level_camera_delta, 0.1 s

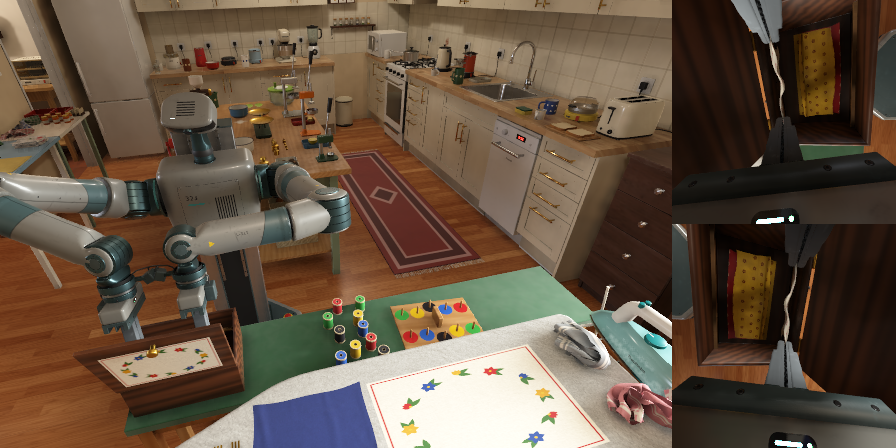R -459 691 530, 7 97 -24, 23 -24 -94, 2. L -319 690 565, 7 97 -24, -24 25 94, 2. Base. Camera 1633, -2 54 84, 100 3 0

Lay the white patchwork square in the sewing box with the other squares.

R498526506498500499499 L498526504499500500498 B500500500
